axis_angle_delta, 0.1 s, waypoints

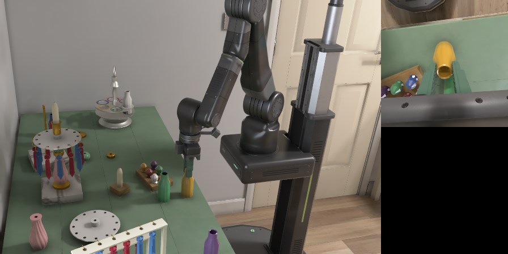R 388 143 99, 0 0 -100, 3 100 0, 23. Base. Camera 785 1353 867, -28 -86 -43, -96 29 6

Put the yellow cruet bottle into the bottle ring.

position: 0.8 -2.3 3.2; rotation: 0.00 0.01 -1.00 0.8; gripper: 0.0
base: 0.0 0.0 0.0
